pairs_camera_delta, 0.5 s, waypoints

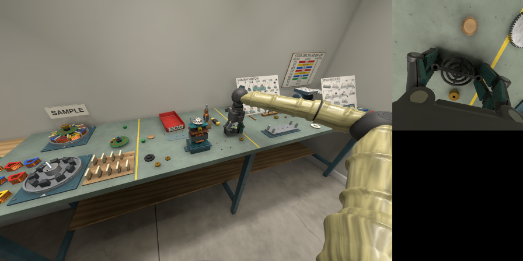R 235 8 830, 0 84 55, 95 -18 27, 84. Base. Head -15 33. Camera 479, 0 -84 -54

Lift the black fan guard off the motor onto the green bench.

position x=+0 y=+1 z=+1 rotation rx=+0.0 ry=+0.0 rz=+0.1 grip=+19 | base forward=+0 left=+0 turn_left=+0.0 | head pan=-0.1 tilt=+0.0
